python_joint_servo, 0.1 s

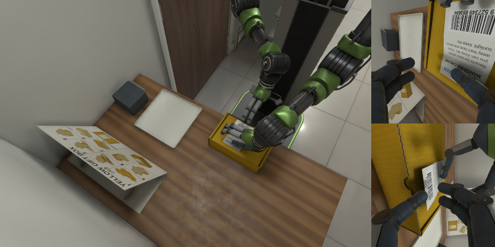R joints -46 -13 108 -16 -81 47, 453 -11 113, 88 -2 -47, 47 0 88, 15, tips 0 -17 146, 12 15 147, -12 15 147. L joints -15 19 78 9 -96 -75, 556 -31 120, -3 -76 -65, 0 65 -76, 54, tips 0 35 145, 12 -35 147, -12 -35 146. Torso joints 775. Base. Camera 930 104 979, -34 -32 -88, -55 83 -9
right.servo_j([-0.796, -0.221, 1.892, -0.284, -1.410, 0.818])
right.gripper.move(0.015)
right.move_thumb(0.000, -0.017, 0.146)
right.move_index(0.012, 0.015, 0.147)
right.move_middle(-0.012, 0.015, 0.147)
left.servo_j([-0.259, 0.326, 1.368, 0.163, -1.676, -1.312])
left.gripper.move(0.054)
left.move_thumb(0.000, 0.035, 0.145)
left.move_index(0.012, -0.035, 0.147)
left.move_middle(-0.012, -0.035, 0.146)
torso.move(0.775)
base.move(0.000, 0.000, 0.000)

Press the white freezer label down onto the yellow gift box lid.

right.servo_j([-0.791, -0.211, 1.884, -0.282, -1.410, 0.812])
right.move_thumb(0.000, -0.016, 0.145)
right.move_middle(-0.012, 0.015, 0.146)
left.servo_j([-0.256, 0.327, 1.339, 0.166, -1.661, -1.316])
left.gripper.move(0.086)
left.move_thumb(0.000, 0.068, 0.143)
left.move_index(0.012, -0.036, 0.147)
torso.move(0.774)
